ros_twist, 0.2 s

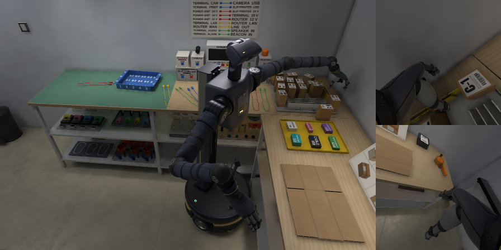R 415 -576 215, 0 0 -100, 100 0 0, 96, tips 15 -12 123, 21 106 124, 4 106 125, -13 107 122, -28 104 102. L 506 781 158, -3 6 -100, -88 -48 0, 87, tips 15 4 124, 24 -97 125, 6 -98 125, -10 -40 66, -22 -39 59. Base. Camera 572 -1114 1091, -47 62 -62, 81 59 -3

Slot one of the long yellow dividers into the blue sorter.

right_twist: {linear: {x: 0.000, y: 0.000, z: 0.000}, angular: {x: 0.00, y: 0.00, z: 0.00}}
right_gripper: {position: 0.096}
right_thumb: {thumb_x: 0.000, thumb_y: 0.000, thumb_z: 0.000}
right_index: {index_x: 0.000, index_y: 0.000, index_z: 0.000}
right_middle: {middle_x: 0.000, middle_y: 0.000, middle_z: 0.000}
right_ring: {ring_x: 0.000, ring_y: 0.000, ring_z: 0.000}
right_little: {little_x: 0.000, little_y: 0.000, little_z: 0.000}
left_twist: {linear: {x: 0.002, y: 0.000, z: -0.011}, angular: {x: 0.00, y: 0.00, z: 0.00}}
left_gripper: {position: 0.064}
left_thumb: {thumb_x: 0.002, thumb_y: -0.069, thumb_z: 0.000}
left_index: {index_x: 0.000, index_y: 0.060, index_z: 0.000}
left_middle: {middle_x: 0.000, middle_y: 0.060, middle_z: 0.000}
left_ring: {ring_x: 0.000, ring_y: 0.000, ring_z: 0.000}
left_little: {little_x: 0.000, little_y: 0.000, little_z: 0.000}
cmd_vel: {linear: {x: 0.000, y: 0.000}, angular: {z: 0.00}}
